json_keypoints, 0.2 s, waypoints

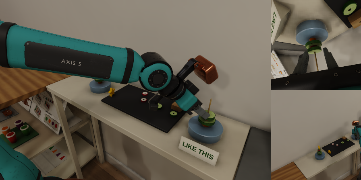R 416 -409 94, 48 -54 -69, 75 66 0, 41. Camera -76 -454 429, 76 43 -49, 48 -87 -3
{"arm": {"points": [358.0, -343.5, 176.4, 392.8, -428.9, 93.7, 438.8, -388.2, 93.8]}}

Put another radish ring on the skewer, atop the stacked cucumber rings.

{"arm": {"points": [358.8, -293.9, 184.7, 398.4, -373.6, 98.5, 440.2, -328.7, 98.0]}}
